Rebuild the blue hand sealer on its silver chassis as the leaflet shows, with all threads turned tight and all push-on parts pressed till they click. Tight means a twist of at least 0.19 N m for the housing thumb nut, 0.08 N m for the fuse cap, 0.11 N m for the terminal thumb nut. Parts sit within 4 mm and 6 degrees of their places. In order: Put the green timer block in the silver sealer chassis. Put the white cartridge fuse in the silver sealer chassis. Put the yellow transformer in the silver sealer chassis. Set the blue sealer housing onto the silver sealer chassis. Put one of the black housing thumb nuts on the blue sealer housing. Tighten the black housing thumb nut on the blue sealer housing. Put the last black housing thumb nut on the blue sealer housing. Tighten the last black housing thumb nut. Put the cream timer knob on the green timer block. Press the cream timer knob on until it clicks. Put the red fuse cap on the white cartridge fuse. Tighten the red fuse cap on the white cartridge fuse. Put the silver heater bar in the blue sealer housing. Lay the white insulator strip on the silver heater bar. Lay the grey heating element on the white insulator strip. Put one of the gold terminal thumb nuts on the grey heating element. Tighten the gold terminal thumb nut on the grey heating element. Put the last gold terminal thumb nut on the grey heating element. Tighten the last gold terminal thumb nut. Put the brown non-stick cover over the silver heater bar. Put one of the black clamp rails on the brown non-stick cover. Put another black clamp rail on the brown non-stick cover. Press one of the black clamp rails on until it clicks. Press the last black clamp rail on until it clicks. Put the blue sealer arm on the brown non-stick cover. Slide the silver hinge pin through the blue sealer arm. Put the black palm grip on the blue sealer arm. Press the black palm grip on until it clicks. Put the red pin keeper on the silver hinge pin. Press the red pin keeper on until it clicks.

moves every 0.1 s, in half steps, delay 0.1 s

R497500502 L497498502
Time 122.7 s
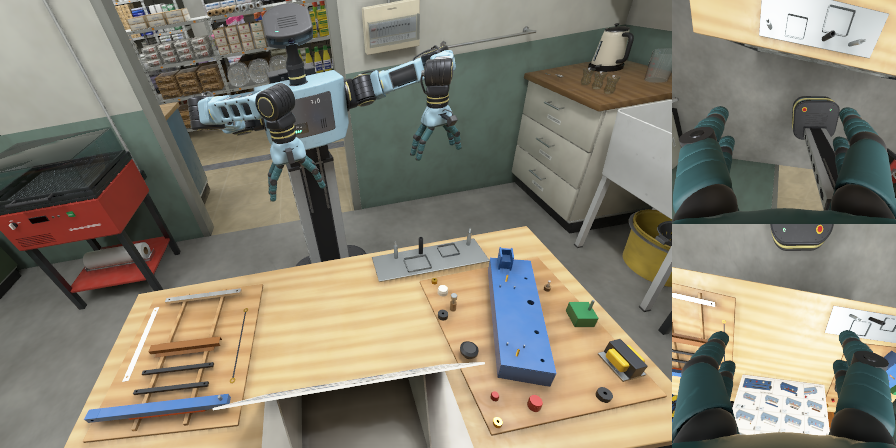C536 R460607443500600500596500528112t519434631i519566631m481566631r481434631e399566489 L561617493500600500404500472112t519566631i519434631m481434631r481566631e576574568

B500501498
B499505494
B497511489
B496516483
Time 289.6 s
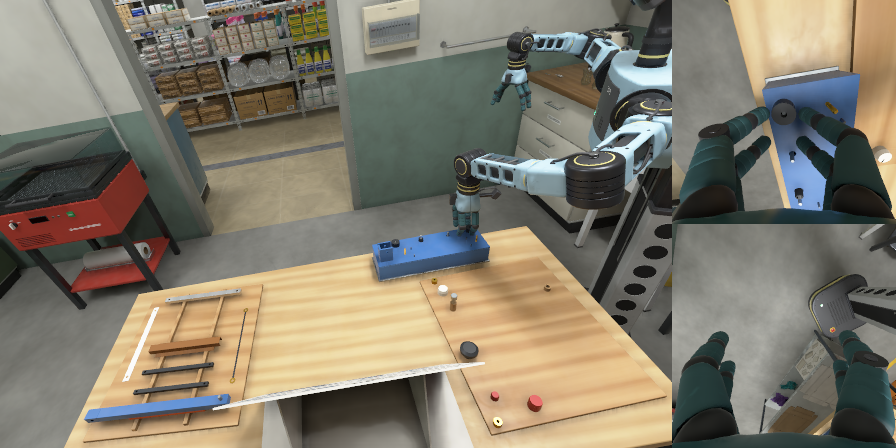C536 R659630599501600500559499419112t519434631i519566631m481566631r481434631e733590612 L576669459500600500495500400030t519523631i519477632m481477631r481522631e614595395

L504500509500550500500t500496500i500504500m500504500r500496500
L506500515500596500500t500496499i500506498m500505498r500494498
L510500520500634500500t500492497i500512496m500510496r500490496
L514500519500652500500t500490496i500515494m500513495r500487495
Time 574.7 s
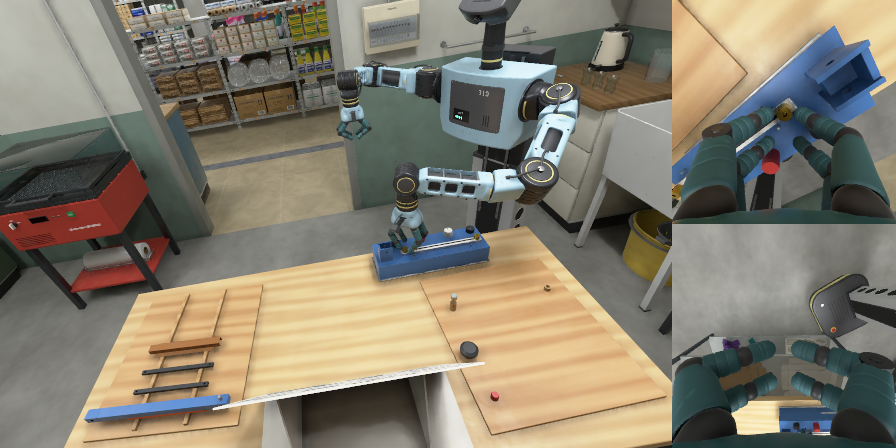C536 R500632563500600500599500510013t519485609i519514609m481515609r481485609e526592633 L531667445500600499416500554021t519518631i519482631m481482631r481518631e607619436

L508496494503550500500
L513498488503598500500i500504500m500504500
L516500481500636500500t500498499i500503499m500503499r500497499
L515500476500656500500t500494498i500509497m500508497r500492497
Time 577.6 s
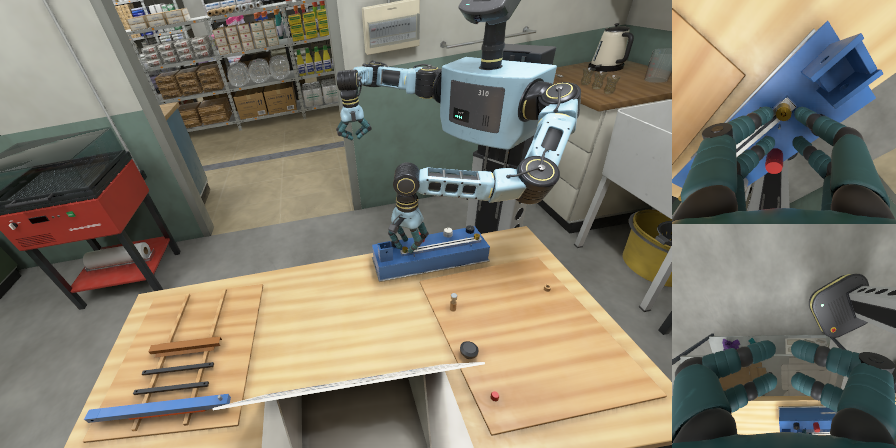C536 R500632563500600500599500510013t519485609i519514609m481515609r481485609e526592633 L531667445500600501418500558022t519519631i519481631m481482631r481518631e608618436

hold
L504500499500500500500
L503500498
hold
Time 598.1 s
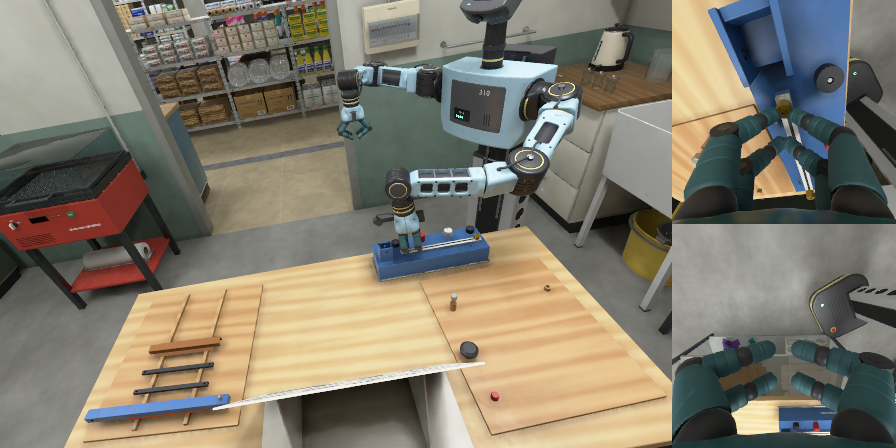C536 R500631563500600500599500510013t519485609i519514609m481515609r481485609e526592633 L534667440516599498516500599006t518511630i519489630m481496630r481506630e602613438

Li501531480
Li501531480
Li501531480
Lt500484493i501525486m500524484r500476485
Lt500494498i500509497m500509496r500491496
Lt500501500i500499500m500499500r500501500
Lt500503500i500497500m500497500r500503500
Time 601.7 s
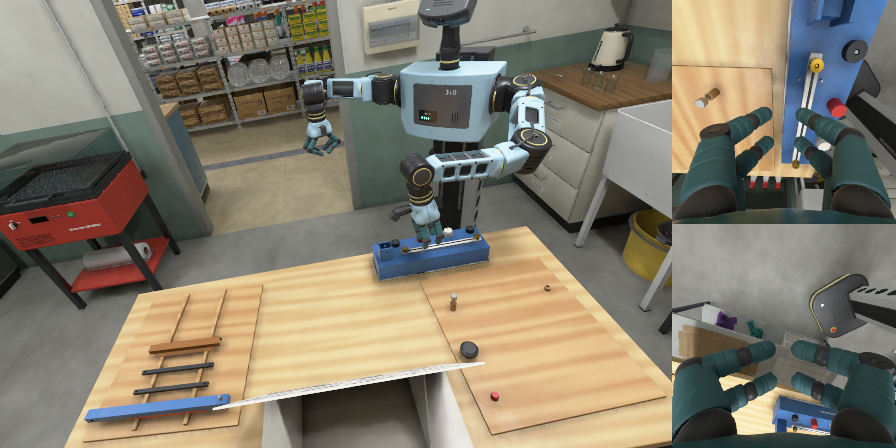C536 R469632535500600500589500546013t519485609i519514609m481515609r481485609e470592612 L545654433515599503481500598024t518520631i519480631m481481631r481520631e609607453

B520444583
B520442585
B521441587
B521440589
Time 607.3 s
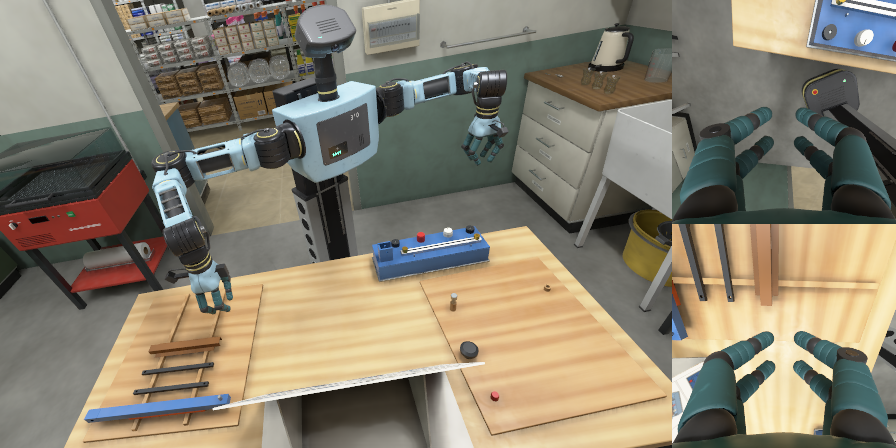C536 R403657392501600501492499600021t519481631i519519630m481519630r481481630e374593462 L596629495499600502404500473024t518520631i519480631m481481631r481520631e601591566

R380550473497502502500e499502498 L513512580497482500500
R385548474497502502500e502504489 L510508560500486500500
R388546474e504506482 L507506540500492500500
R394542475498502501500e508510477 Le490504517
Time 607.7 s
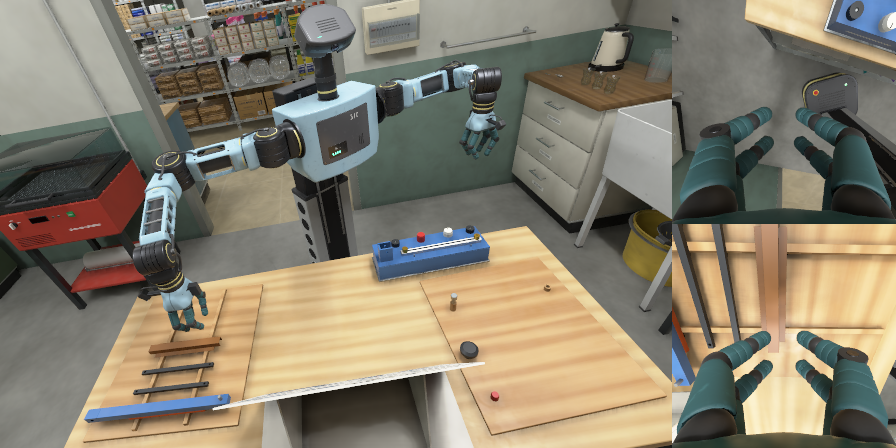C536 R384665388501600501493499600026t519479631i519521631m481521631r481479631e374594462 L598631507500600500407500464024t518520631i519480631m481481631r481520631e596592581

R402538476498504501500 L503502510500498500500
R416534481
R432526483
R450518487
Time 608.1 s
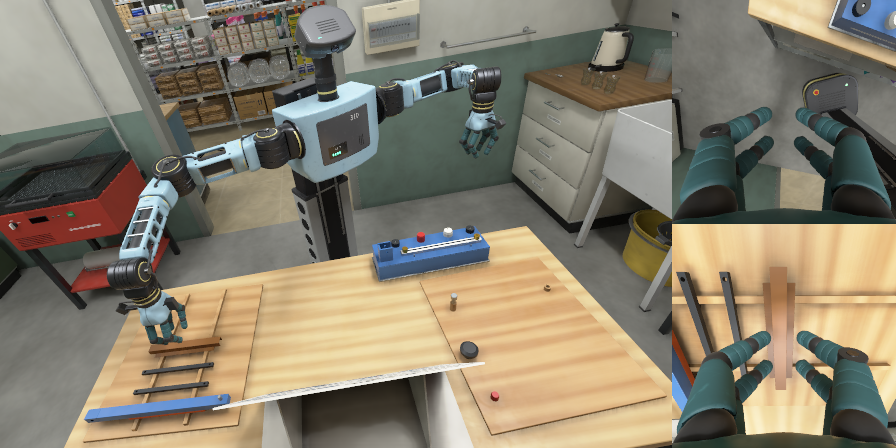C536 R369671384501600501495499600026t519479631i519521631m481521631r481479631e375596458 L598632509500600500407500462024t518520631i519480631m481481631r481520631e595593584

R467512493
R482506496
hold
hold
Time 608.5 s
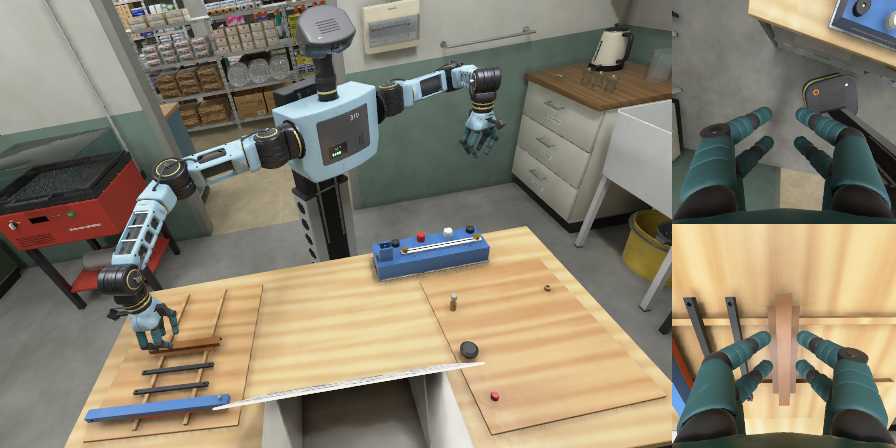C536 R364674383501600500495500600026t519479631i519521631m481521631r481479631e376596455 L598632509500600500407500462024t518520631i519480631m481481631r481520631e595593584

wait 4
R502498503
hold
hold
hold
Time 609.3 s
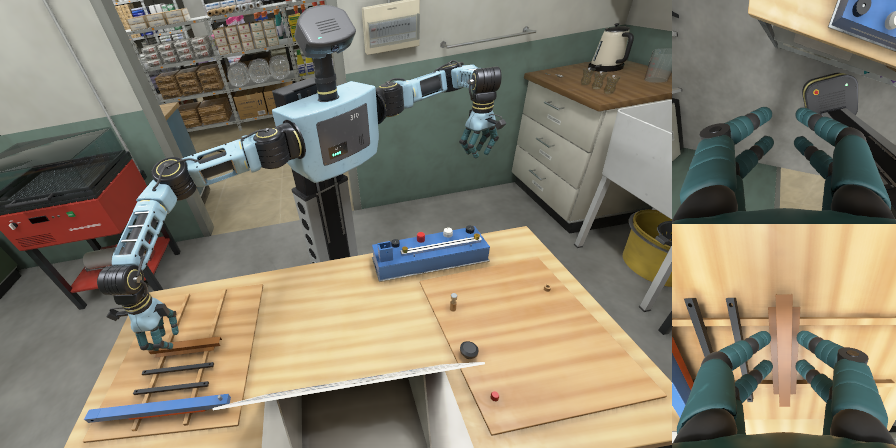C536 R364674383500600500495500600026t519479631i519521631m481521631r481479631e376596455 L598632509500600500407500462024t518520631i519480631m481481631r481520631e595593584

R500502503
R497508502
R497518502
R497526502
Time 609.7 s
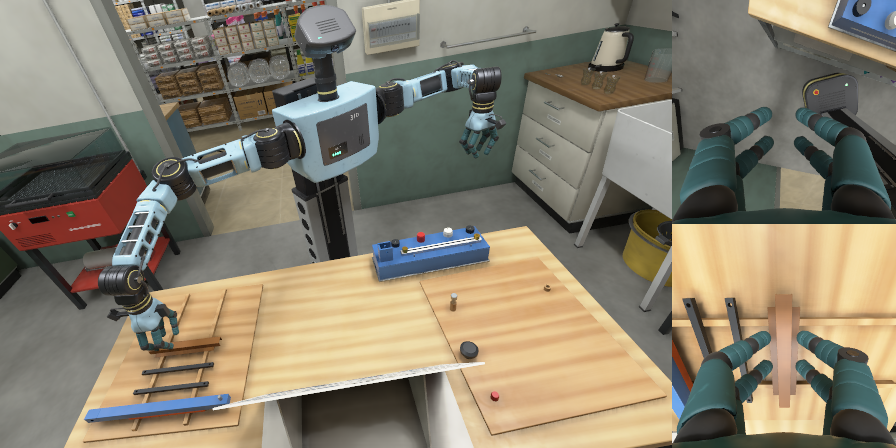C536 R364674383500600500495500600026t519479631i519521631m481521631r481479631e376596455 L598632509500600500407500462024t518520631i519480631m481481631r481520631e595593584

R497532502
R497530502
R500524503
R500516503
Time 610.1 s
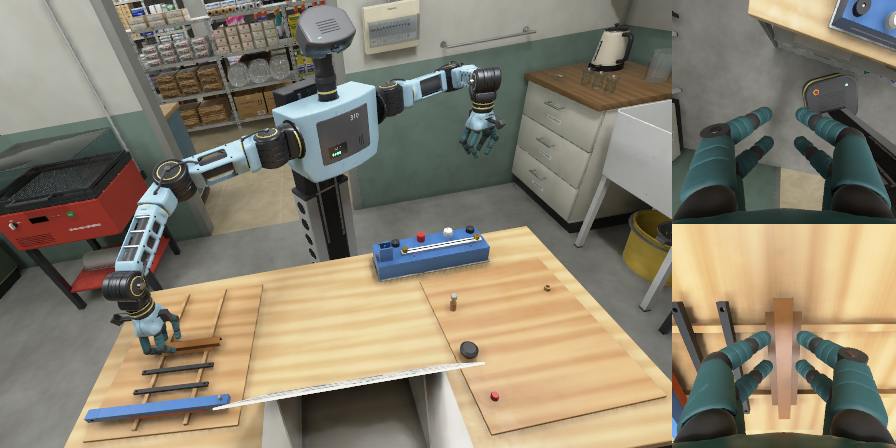C536 R363679383500600500495500600026t519479631i519521631m481521631r481479631e377597453 L598632509500600500407500462024t518520631i519480631m481481631r481520631e595593584

R500510503
R501504502498500501500
hold
hold
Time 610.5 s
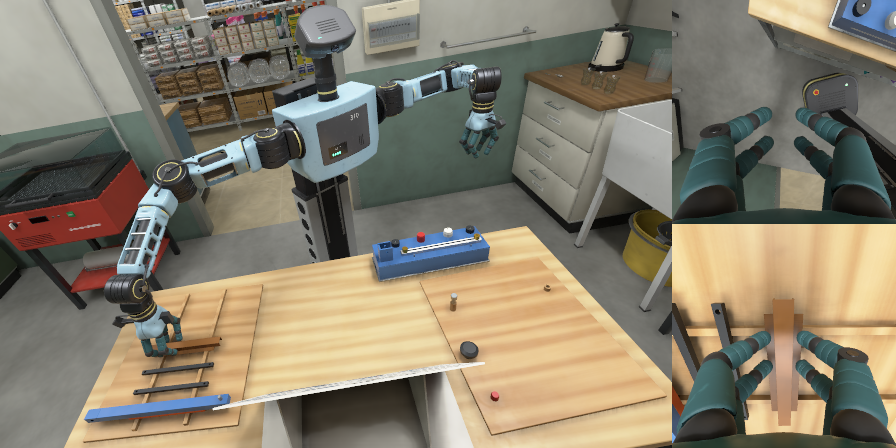C536 R363681383500600500495500600026t519479631i519521631m481521631r481479631e377597452 L598632509500600500407500462024t518520631i519480631m481481631r481520631e595593584

R500498503
hold
Rt500505500i500495500m500495500r500505500
hold
R500498503500502500500t500505500i500494500m500495500r500506500
Rt500505500i500494500m500495500r500506500
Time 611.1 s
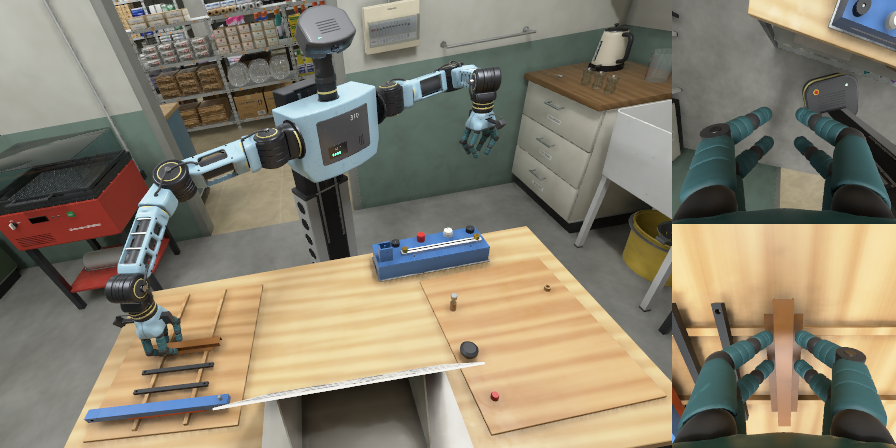C536 R363681383500600500495500600020t519482631i519518631m481518631r481482631e377597453 L598632509500600500407500462024t518520631i519480631m481481631r481520631e595593584

R500498503500500500500t500501500i500499500m500499500r500501500
Rt500505498i500492497m500492497r500508497
R501500502500500500500t500510495i500484493m500484493r500515493
Rt500513494i500479490m500480490r500520490
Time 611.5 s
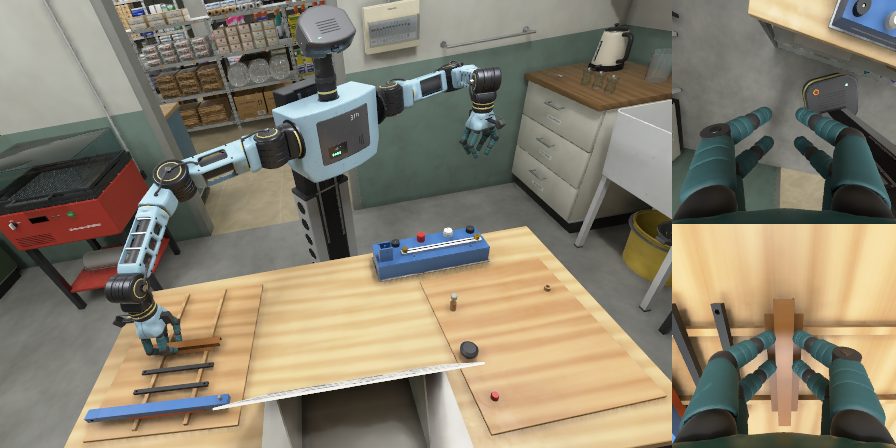C536 R363681383500600500495500600016t519484631i519516632m481516631r481484631e377597453 L599632509500600500407500462024t518520631i519480631m481481631r481520631e595593584

Ri500480491m500481491r500519491
hold
R500496503m500481492r500518492
R500492503
R498486501
R498472501
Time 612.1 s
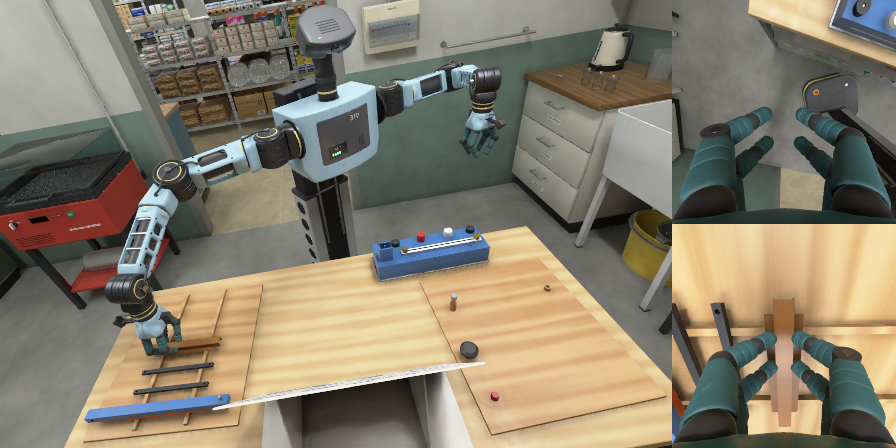C536 R363681383500600500496500600014t519485630i519515631m481515631r481485631e377597452 L598632509500600500407500462024t518520631i519480631m481481631r481520631e595593584

R500456503
R500434503e492496519
R500418503e490496527
R500408503
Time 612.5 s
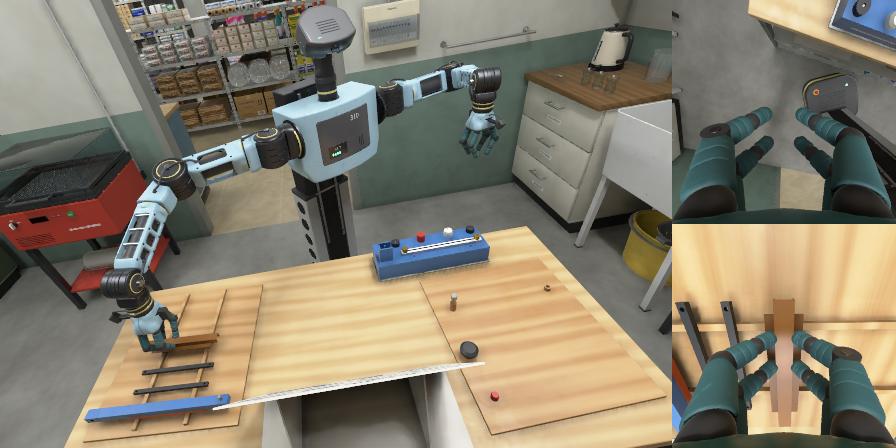C536 R363675383500600500496500600014t519485630i519515631m481515631r481485631e376596454 L598632509500600500407500462024t518520631i519480631m481481631r481520631e595592584

R500412503
R500426503
R500446503
R500466503
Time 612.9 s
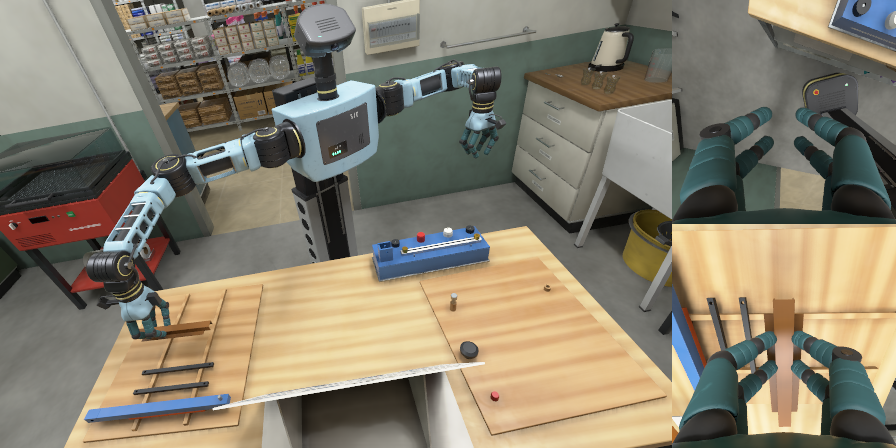C536 R363662383500600500496500600014t519485630i519515631m481515631r481485631e375595458 L598632509500600500407500462024t518520631i519480631m481481631r481520631e595592584

hold
hold
hold
hold
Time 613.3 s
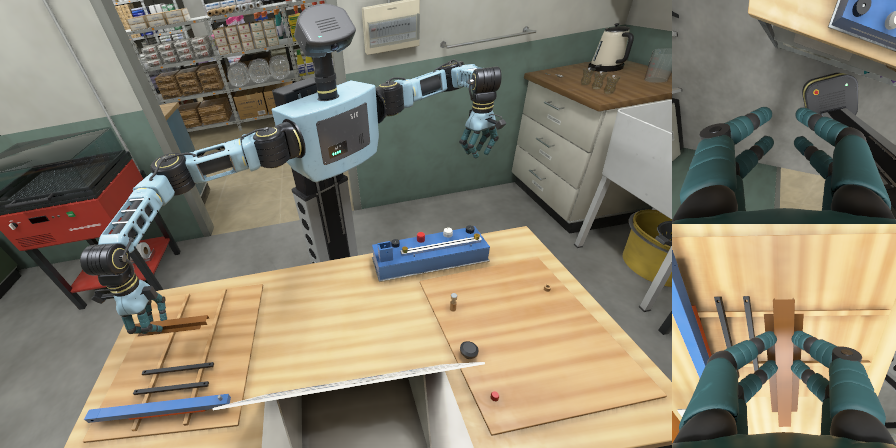C536 R363658383500600500496500600014t519485630i519515631m481515631r481485631e375594458 L598632509500600500407500462024t518520631i519480631m481481631r481520631e595592584

B498498504
B493493514
L500500503 B486486528
B479478543
B473471556
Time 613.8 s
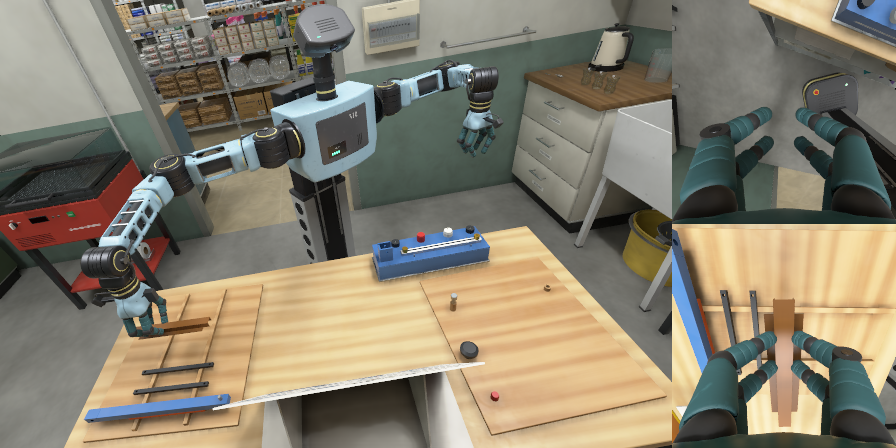C536 R366658379499600500492500600014t519485630i519515631m481515631r481485631e374594455 L596632514499600500409499459024t518520631i519480631m481481631r481520631e589592589

B469466567
B466462573
B464460577
B464461576
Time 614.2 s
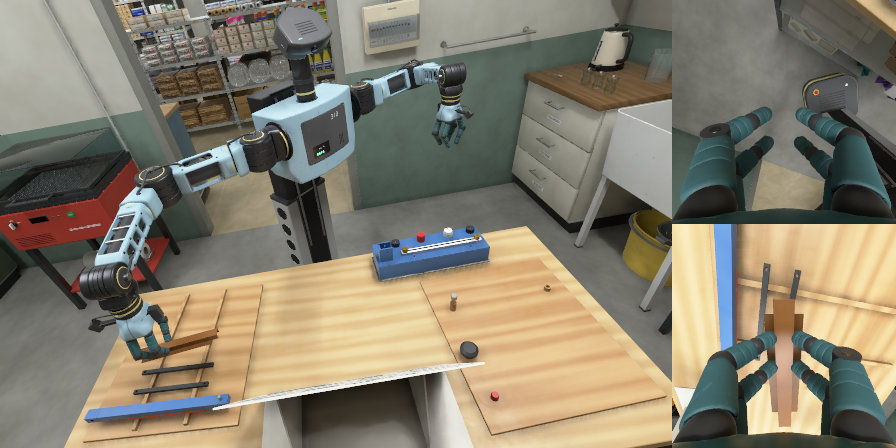C536 R376658363500600500474500597014t519485630i519515631m481515631r481485631e371594439 L579632537500600500418500443024t518520631i519480631m481481631r481520631e558592609

B466463573
B470466565
B474472555
B480479542
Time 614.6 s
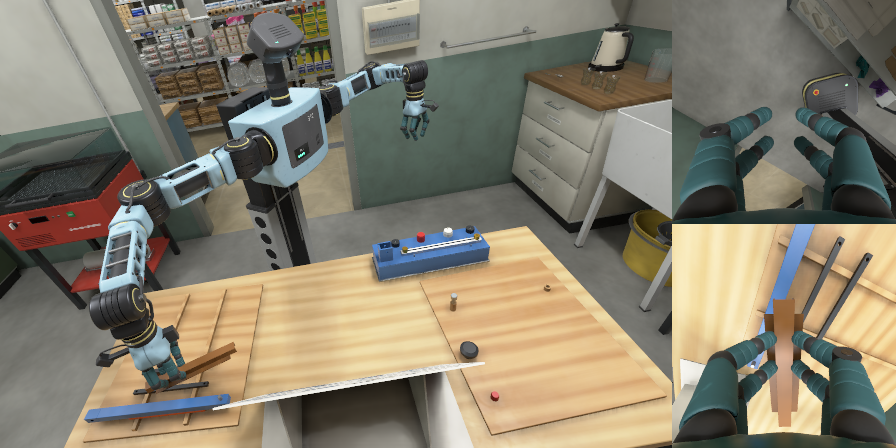C536 R392658347500600500455500589014t519485630i519515631m481515631r481485631e372594420 L554632559500600500431500427024t518520631i519480631m481481631r481520631e520592626

B487487528
B494494512
hold
hold
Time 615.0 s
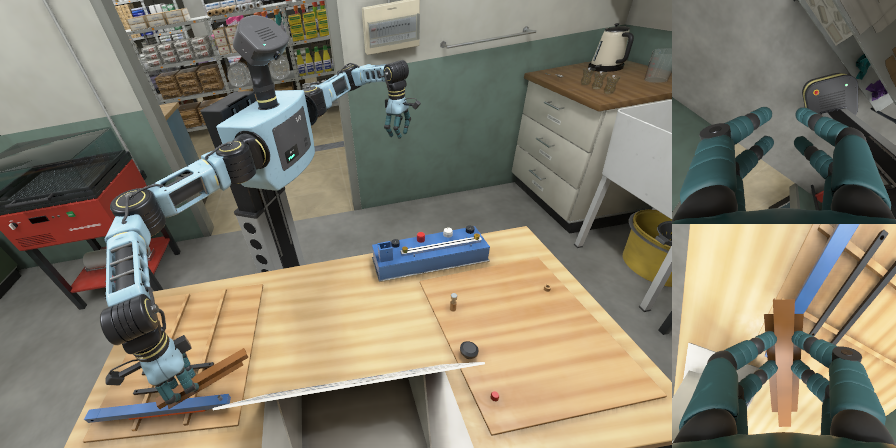C536 R399658341500600500447500585014t519485630i519515631m481515631r481485631e373594412 L542631567500600500438500422024t518520631i519480631m481481631r481520631e502592630

hold
hold
hold
hold
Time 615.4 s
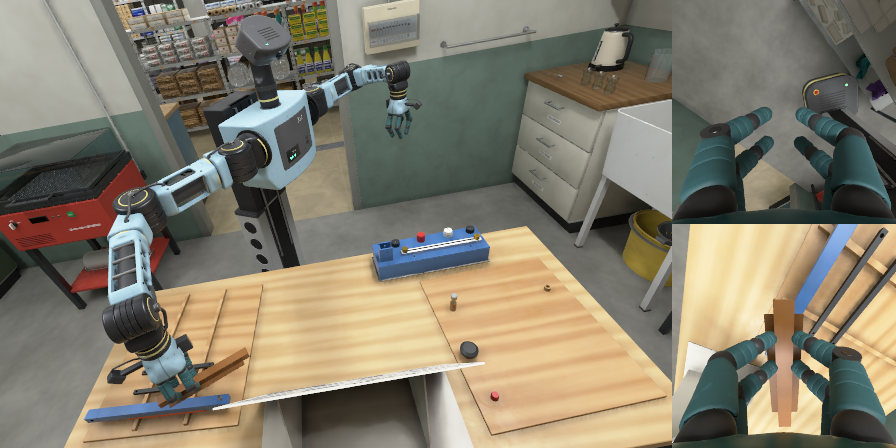C536 R400658341500600500447500585014t519485630i519515631m481515631r481485631e373594412 L543632567500600500438500422024t518520631i519480631m481481631r481520631e503592630

hold
hold
R506492508t500511496i500480491
R514486512500502500500
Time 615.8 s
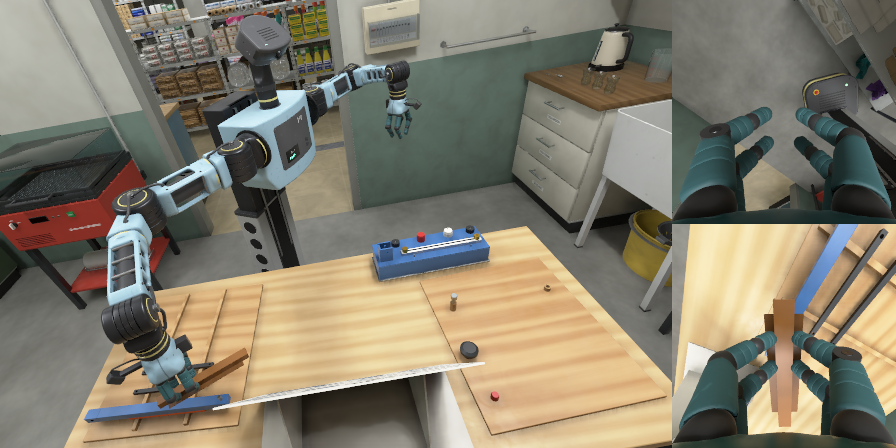C536 R400658341500600500447500585014t519485630i519515631m481515631r481485631e373594412 L543632567500600500438500422024t518520631i519480631m481481631r481520631e503592630

R530472523
R544460532500504500500
R562444546500506500500
R578434557500506500500
